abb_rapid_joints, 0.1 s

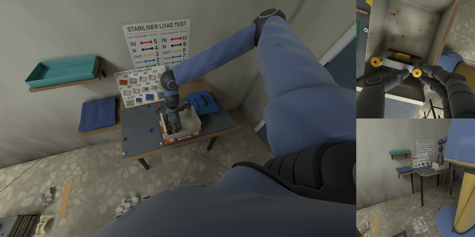R joints 97 34 -117 126 -68 -8 -13, 564 -129 902, -1 0 -100, -98 -22 1, 30, tips 0 -27 176, 15 26 178, -15 26 178. Torso joints 776. Base. Head -17 53. Camera 128 -28 1584, 58 -18 -80, -30 -96 0
MoveAbsJ [97.4,33.6,-117.0,126.0,-67.9,-8.0,-13.1], vmax, fine, tool0;
g_MoveTo 30.1;
Set_thumb [0.0,-27.0,176.2];
Set_index [15.2,25.6,178.0];
Set_middle [-15.2,25.6,177.8];
Set_torso [776.4];
Set_base [0.0,0.0,0.0];
Set_head [-17.2,52.6];

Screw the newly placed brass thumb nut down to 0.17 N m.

MoveAbsJ [98.0,33.4,-117.4,126.2,-67.8,-7.8,-36.2], vmax, fine, tool0;
g_MoveTo 29.5;
Set_thumb [0.0,-27.2,176.5];
Set_index [15.2,25.1,178.0];
Set_middle [-15.2,24.8,177.7];
Set_torso [773.8];
